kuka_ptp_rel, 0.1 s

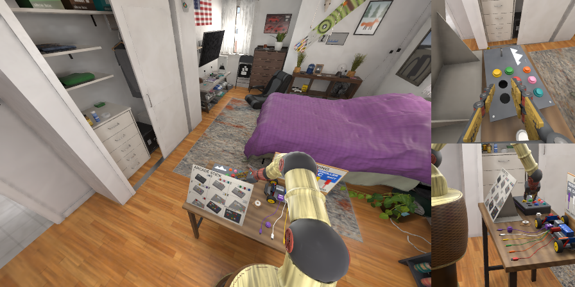R joints 14 33 45 72 77 45 41, 711 25 112, 37 61 -70, 86 -51 2, 41. Torso joints 261. Base. Camera 63 189 1021, 76 0 -66, 0 -100 0

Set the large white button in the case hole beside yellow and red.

PTP_REL {A1 1.29, A2 -1.64, A3 2.49, A4 0.67, A5 5.75, A6 -0.48, A7 -3.13}
GRIP(59.9)
